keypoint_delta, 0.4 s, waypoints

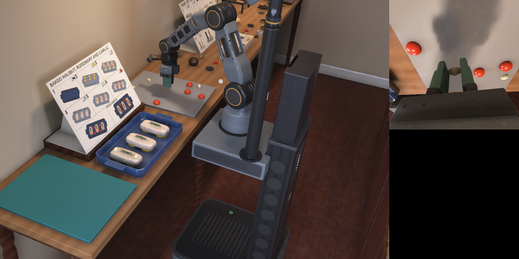R -59 1030 1888, 0 100 1, 27 -1 96, 24. Base. Camera 1993, 4 56 83, 100 -6 0

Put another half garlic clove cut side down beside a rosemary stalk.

R449492356499500505501501495 B500500500
